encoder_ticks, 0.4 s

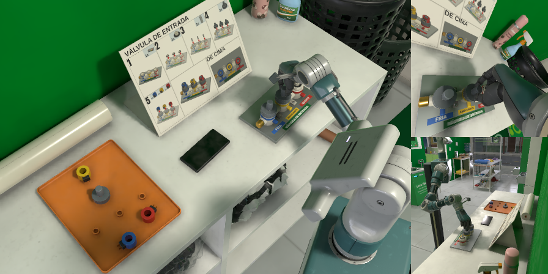R joints -20 39 51 106 29 -80 23, 321 -621 1004, 3 -2 -100, 61 -79 3, 5, tips 9 32 125, 20 58 126, 7 45 69, -10 41 62, -22 41 57. Torso joints 811. Base. Camera 147 392 2127, 23 -54 -81, -91 -41 1
1825,2491,2633,3253,2382,1134,2307,5,9,32,125,20,58,126,7,45,69,-10,41,62,-22,41,57,811,0,0,2048

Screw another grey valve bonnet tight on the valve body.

1825,2490,2633,3254,2381,1134,2308,5,17,30,124,16,61,126,7,45,69,-10,41,62,-21,41,56,811,0,0,2048
